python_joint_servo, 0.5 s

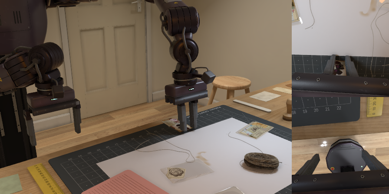R joints 8 -6 -43 106 2 -115 41, 373 47 773, 0 0 -100, 0 -100 0, 110. L joints 94 57 -112 85 -65 0 113, 538 368 771, 12 0 -99, -8 -100 -1, 24. Torso joints 638. Camera 1131 -170 1135, -78 53 -33, 56 83 -3
right.servo_j([0.136, -0.101, -0.744, 1.848, 0.040, -2.016, 0.714])
right.gripper.move(0.110)
left.servo_j([1.638, 1.003, -1.950, 1.479, -1.139, 0.004, 1.978])
left.gripper.move(0.024)
torso.move(0.638)

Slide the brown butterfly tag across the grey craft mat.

left.servo_j([1.616, 1.008, -1.944, 1.477, -1.112, -0.006, 2.001])
